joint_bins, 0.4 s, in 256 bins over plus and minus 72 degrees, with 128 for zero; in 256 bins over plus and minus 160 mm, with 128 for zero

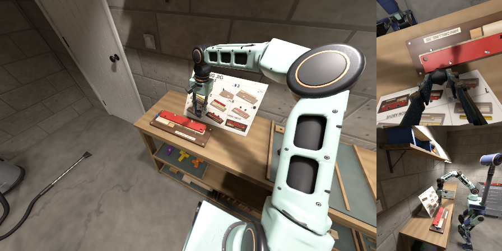R joints -4 46 58 79 -38 76 -115, 472 345 150, -1 0 -100, 3 100 0, 35. Torso joints 324. Base. Camera -10 170 608, 59 30 -75, 45 -89 0

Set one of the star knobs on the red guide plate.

93 149 123 84 119 145 108 46 128 128 128 128
